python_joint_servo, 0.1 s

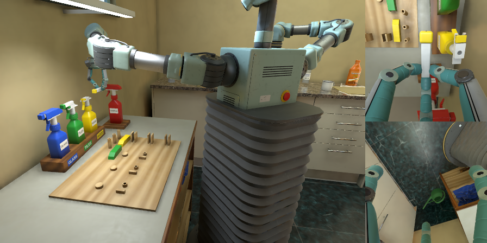R joints 1 115 15 127 -93 105 96, 311 -395 307, -1 1 -100, 0 100 1, 142, tips 0 -82 147, 71 41 147, -71 41 147. L joints 106 66 -92 71 -140 135 40, 486 541 267, -4 3 -100, 9 100 3, 11, tips 0 13 146, 13 -7 146, -10 -6 146. Torso joints 392. Base. Camera -604 641 494, 83 -42 -36, -44 -90 2
right.servo_j([0.023, 2.012, 0.263, 2.217, -1.631, 1.831, 1.682])
right.gripper.move(0.142)
right.move_thumb(0.000, -0.082, 0.147)
right.move_index(0.071, 0.041, 0.147)
right.move_middle(-0.071, 0.041, 0.147)
left.servo_j([1.852, 1.148, -1.601, 1.237, -2.438, 2.357, 0.690])
left.gripper.move(0.011)
left.move_thumb(0.000, 0.013, 0.146)
left.move_index(0.013, -0.007, 0.146)
left.move_middle(-0.010, -0.006, 0.146)
torso.move(0.392)
base.move(0.000, 0.000, 0.000)

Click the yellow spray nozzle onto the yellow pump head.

right.servo_j([0.010, 2.016, 0.268, 2.211, -1.630, 1.824, 1.682])
left.servo_j([1.849, 1.143, -1.601, 1.225, -2.436, 2.354, 0.687])
left.gripper.move(0.000)
left.move_thumb(0.000, 0.001, 0.139)
left.move_index(-0.005, 0.005, 0.134)
left.move_middle(0.006, 0.002, 0.136)
base.move(-0.001, 0.001, 0.000)
